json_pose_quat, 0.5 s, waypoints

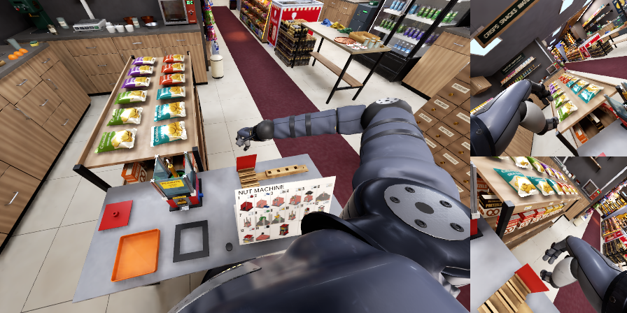R 554 -297 251, 6 1 -100, 99 8 6, 19, tips 15 30 124, 24 64 125, 6 64 125, -10 40 66, -22 40 59. L 459 370 562, 52 -25 -82, -74 35 -57, 35, tips 15 -22 124, 24 -71 125, 7 -71 125, -10 -40 66, -22 -39 59. Base. Head -27 52. Camera 117 -34 824, 55 -28 -79, -45 -89 0
{"right": {"position": [0.554, -0.297, 0.251], "rotation": [0.019, 0.676, 0.736, 0.021], "gripper": 0.019, "thumb": [0.015, 0.030, 0.124], "index": [0.024, 0.064, 0.125], "middle": [0.006, 0.064, 0.125], "ring": [-0.010, 0.040, 0.066], "little": [-0.022, 0.040, 0.059]}, "left": {"position": [0.459, 0.370, 0.562], "rotation": [0.159, -0.511, 0.806, -0.253], "gripper": 0.035, "thumb": [0.015, -0.022, 0.124], "index": [0.024, -0.071, 0.125], "middle": [0.007, -0.071, 0.125], "ring": [-0.010, -0.040, 0.066], "little": [-0.022, -0.039, 0.059]}, "base": [0.000, 0.000, 0.000], "head": [-0.465, 0.909]}

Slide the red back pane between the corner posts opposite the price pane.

{"right": {"position": [0.561, -0.326, 0.174], "rotation": [0.020, 0.791, 0.612, 0.017], "index": [0.024, 0.062, 0.125], "middle": [0.006, 0.063, 0.125], "ring": [-0.010, 0.040, 0.065], "little": [-0.021, 0.040, 0.058]}, "left": {"position": [0.459, 0.370, 0.561], "rotation": [0.161, -0.514, 0.804, -0.252], "gripper": 0.033, "little": [-0.022, -0.039, 0.058]}, "base": [0.000, 0.000, -0.001]}
